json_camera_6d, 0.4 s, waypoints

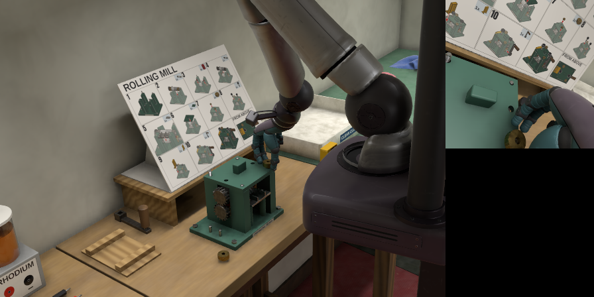R 114 33 1437, 8 90 42, -47 -34 82, 34, tips 15 22 124, 24 72 125, 7 71 126, -10 40 66, -21 39 60. Camera 798, -6 -91 -42
{"arm": {"position": [0.114, 0.033, 1.437], "rotation": [-0.880, 0.265, -0.393, -0.467, -0.342, 0.815], "gripper": 0.034, "thumb": [0.015, 0.022, 0.124], "index": [0.024, 0.072, 0.125], "middle": [0.007, 0.071, 0.126], "ring": [-0.010, 0.040, 0.066], "little": [-0.021, 0.039, 0.060]}}

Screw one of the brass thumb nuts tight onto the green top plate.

{"arm": {"position": [0.114, 0.034, 1.435], "rotation": [-0.007, 0.419, -0.908, -0.998, 0.053, 0.032], "gripper": 0.035, "thumb": [0.015, 0.022, 0.124], "index": [0.024, 0.072, 0.125], "middle": [0.007, 0.071, 0.126], "ring": [-0.010, 0.040, 0.066], "little": [-0.021, 0.039, 0.060]}}
